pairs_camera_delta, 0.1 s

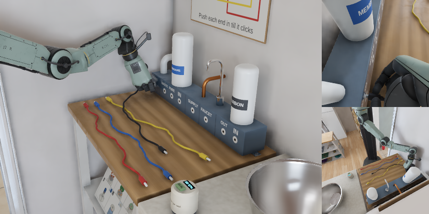R -43 -91 1573, 27 42 86, 27 83 -49, 2, tips 19 40 129, 25 66 133, 8 55 75, -14 52 67. Base. Camera 1465, 0 -91 -41

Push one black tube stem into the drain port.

position x=+10 y=-3 z=+4 rotation rx=+0.1 ry=+0.0 rz=+0.0 grip=-2 thumb thumb_x=+5 thumb_y=+19 thumb_z=-10 index index_x=+3 index_y=-20 index_z=-13 middle middle_x=+0 middle_y=+0 middle_z=+1 ring ring_x=+0 ring_y=+0 ring_z=+1 | base forward=+0 left=+0 turn_left=+0.0
